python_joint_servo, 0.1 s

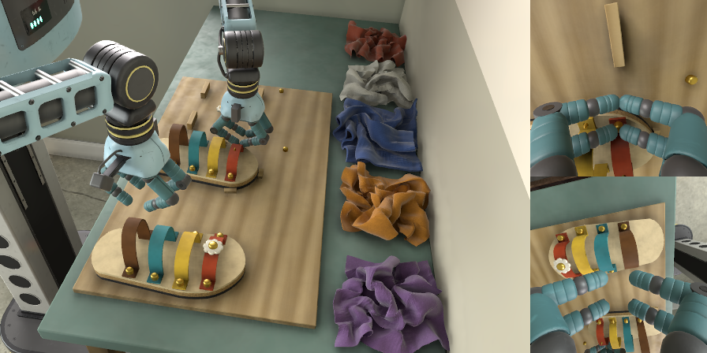R joints 106 72 -113 136 -93 81 73, 342 -239 141, 0 -1 -100, -98 18 0, 20, tips 19 -18 109, 19 18 109, -19 18 109, -19 -18 109. L joints 80 25 -103 95 -101 73 64, 439 57 29, 0 -1 -100, 99 -15 0, 0, tips 18 8 108, 19 -6 108, -19 -9 106, -19 9 106. Torso joints 704. Base. Camera 569 -697 663, -7 72 -69, 99 14 4
right.servo_j([1.851, 1.262, -1.981, 2.367, -1.622, 1.419, 1.271])
right.gripper.move(0.020)
right.move_thumb(0.019, -0.018, 0.109)
right.move_index(0.019, 0.018, 0.109)
right.move_middle(-0.019, 0.018, 0.109)
right.move_ring(-0.019, -0.018, 0.109)
left.servo_j([1.399, 0.437, -1.805, 1.658, -1.760, 1.274, 1.111])
left.gripper.move(0.000)
left.move_thumb(0.018, 0.008, 0.108)
left.move_index(0.019, -0.006, 0.108)
left.move_middle(-0.019, -0.009, 0.106)
left.move_ring(-0.019, 0.009, 0.106)
torso.move(0.704)
base.move(0.000, 0.000, 0.000)

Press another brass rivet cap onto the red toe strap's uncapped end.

right.servo_j([1.851, 1.257, -1.980, 2.358, -1.618, 1.419, 1.266])
right.move_middle(-0.019, 0.017, 0.109)
right.move_ring(-0.019, -0.017, 0.109)
left.servo_j([1.376, 0.420, -1.820, 1.625, -1.773, 1.258, 1.104])
left.move_thumb(0.018, 0.007, 0.107)
left.move_index(0.019, -0.005, 0.107)
left.move_middle(-0.019, -0.006, 0.107)
left.move_ring(-0.019, 0.007, 0.107)
torso.move(0.703)
